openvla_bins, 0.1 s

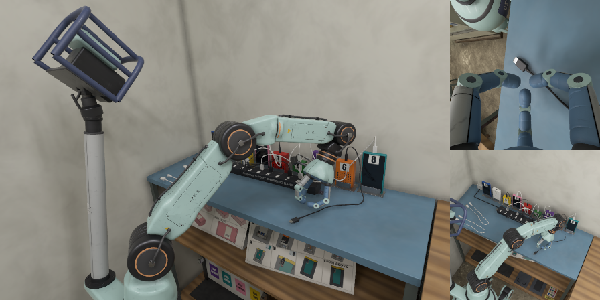R 253 174 837, -42 91 7, 79 33 52, 15, tips 0 -16 132, 14 8 133, -13 8 132. Base. Camera 527, -11 -93 -34

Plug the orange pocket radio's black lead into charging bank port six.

127 128 128 128 128 128 27 128 128 128 128 128 128 128 128 128 128 128 128
